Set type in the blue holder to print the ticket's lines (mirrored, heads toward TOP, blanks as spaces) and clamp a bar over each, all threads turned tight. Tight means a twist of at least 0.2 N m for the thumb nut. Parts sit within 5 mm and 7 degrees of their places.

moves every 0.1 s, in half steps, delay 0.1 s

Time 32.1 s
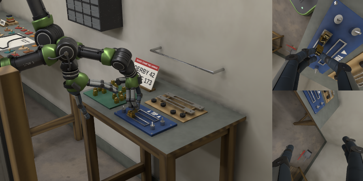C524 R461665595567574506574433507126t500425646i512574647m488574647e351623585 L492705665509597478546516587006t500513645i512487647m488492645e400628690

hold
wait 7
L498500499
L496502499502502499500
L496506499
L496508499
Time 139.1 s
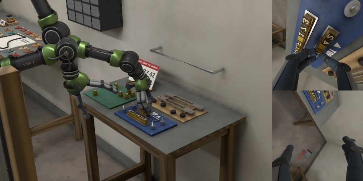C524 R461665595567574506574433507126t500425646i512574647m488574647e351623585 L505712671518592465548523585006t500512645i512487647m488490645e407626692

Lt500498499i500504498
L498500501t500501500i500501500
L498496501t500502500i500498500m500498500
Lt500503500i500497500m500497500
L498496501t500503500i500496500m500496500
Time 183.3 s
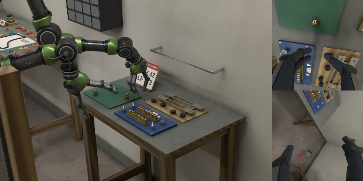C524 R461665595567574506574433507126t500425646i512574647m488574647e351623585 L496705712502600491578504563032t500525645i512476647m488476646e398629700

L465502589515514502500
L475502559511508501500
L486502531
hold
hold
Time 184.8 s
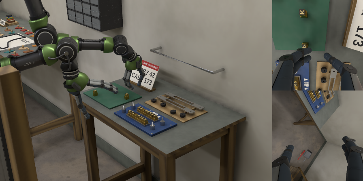C524 R461665595567574506574433507126t500425646i512574647m488574647e352623585 L491705726500600500583500556032t500525645i512476647m488476646e393630701

B529471476
B537463470
B542458466
B543456464
B542458465
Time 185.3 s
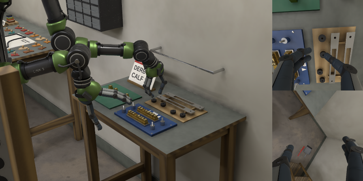C524 R478665565567574498574433498126t500425646i512574647m488574647e368623569 L523705692500600500589500546032t500525645i512476647m488476646e423630679

B538462468
B531469473
B523477480
B513487489
hold
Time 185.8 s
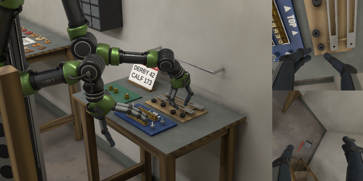C524 R487665541567574493574433491126t500425646i512574647m488574647e377623555 L543705664500600501592500538032t500525645i512476647m488476646e442630660

hold
hold
hold
hold
hold
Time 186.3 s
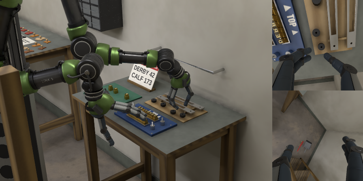C524 R486665543567574492573433492126t500425646i512574647m488574647e377623556 L542705666500600500592500538032t500525645i512476647m488476646e442630660

hold
hold
L496498501
hold
hold
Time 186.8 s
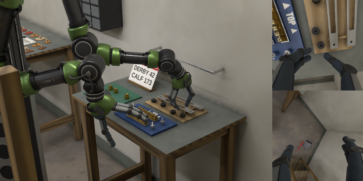C524 R487665542567574492574433492126t500425646i512574647m488574647e378623555 L543705665500600500592500538032t500525645i512476647m488476646e442630660

hold
hold
L496498528500494500500
L488498560500488500500
L483498599500478500500
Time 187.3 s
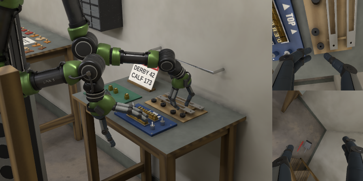C524 R487665542567574492574433492126t500425646i512574647m488574647e378623555 L543705667500600500592500540032t500525645i512476647m488476646e442630660

L478500625500470500500
L477506638500466500500
L478516633500468500500
L485526600502476499500
L489532562502484499500
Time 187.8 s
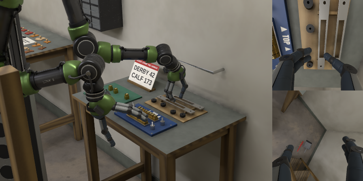C524 R487665543567574492574433492126t500425646i512574647m488574647e378623555 L539707691500600499583500556032t500525645i512476647m488476646e442630664

L494524529
hold
hold
L498500499
hold
hold
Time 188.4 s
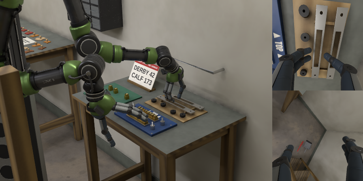C524 R487665543567574492574433492126t500425646i512574647m488574647e378623555 L538710696500600500580500561032t500525645i512476647m488476646e444630665

hold
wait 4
L500512500
L501524498
L501534498
L501536498t500496500i500504500m500504500
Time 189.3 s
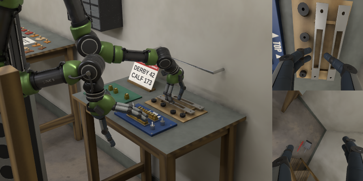C524 R487665543567574492574433492126t500425646i512574647m488574647e378623555 L539714696500600500580500561032t500525645i512476647m488476646e445629666

L500530500t500495500i500505500
L498520501i500505500m500504500
Lt500495500i500501500m500499500
Lt500498499i500502499m500501499
Lt500494498i500505499m500505499
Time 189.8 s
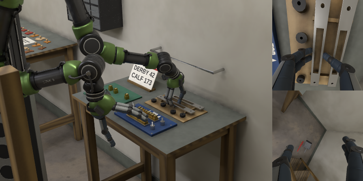C524 R487665543567574492574433492126t500425646i512574647m488574647e378623555 L539718696500600500580500561025t500521645i512479647m488478646e447629666

Lt500491496i500509497m500509498
Lt500490496
Li500509498m500508498
L498496499i500509498
L498478499
L495456497
L479438483
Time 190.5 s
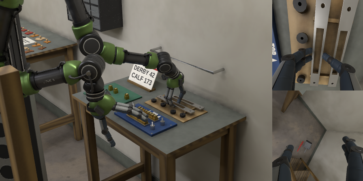C524 R487665543567574492574433492126t500425646i512574647m488574647e378623555 L538717696500600500579500561023t500520645i512480647m488479646e447629666

L455434465
L426448444
L405466432
L392482423
L389490419
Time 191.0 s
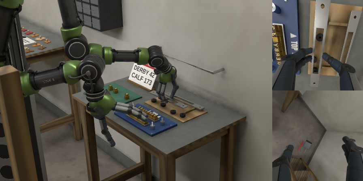C524 R487665543567574492574433492126t500425646i512574647m488574647e377623555 L525707686500600501580499561023t500520645i512480647m488479646e428632661

L389496418
L389498418
L389498419
L392500423
L405502432
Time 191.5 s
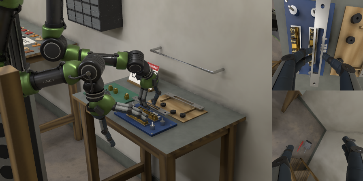C524 R487665542567574492574433492126t500425646i512574647m488574647e378623555 L506706671500600501580499561023t500520645i512480647m488479646e410630660

L422504445
L448506463
L469508478
L487506489
L494504495
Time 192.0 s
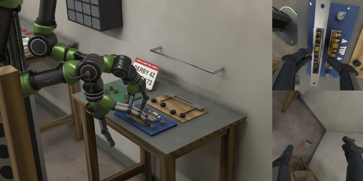C524 R487665543567574492574433492126t500425646i512574647m488574647e378623555 L494708662500600501579499561023t500520645i512480647m488479646e398627666

hold
hold
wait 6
L500500500t500491498i500510496m500509497
hold
hold
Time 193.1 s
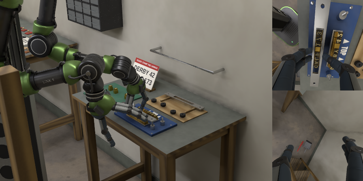C524 R487665542567574492574433492126t500425646i512574647m488574647e378623555 L493708662500600500580500561023t500520645i512480647m488480646e398627666

L500498500
Li500508498m500507498
hold
hold
hold
